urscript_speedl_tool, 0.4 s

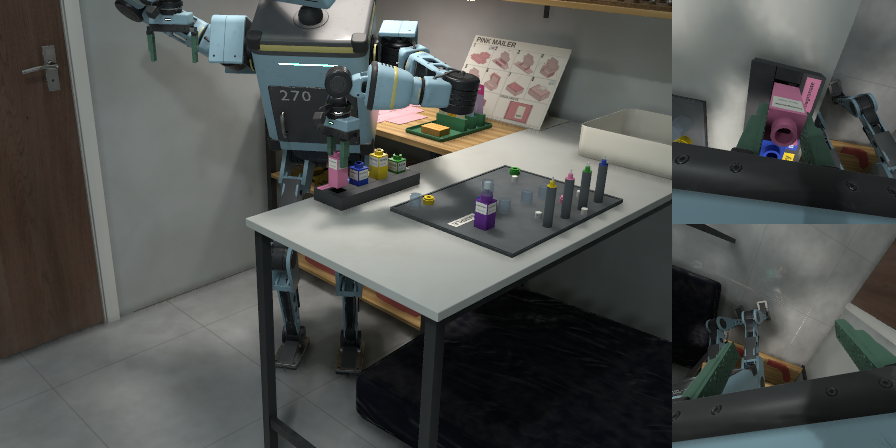R -449 398 2092, 0 100 0, -99 0 16, 110. L 7 620 1854, 0 100 0, -67 0 74, 34. Base. Camera 736, 0 40 92, 100 0 0

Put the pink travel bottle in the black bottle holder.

speedl(in_tool([0.000, 0.000, 0.000, 0.00, 0.00, 0.00]), a=5) # right
rq_move(0) # right
speedl(in_tool([0.001, 0.003, 0.018, 0.00, 0.00, 0.00]), a=5) # left
rq_move(184) # left
set_base([0.000, 0.000, 0.000])
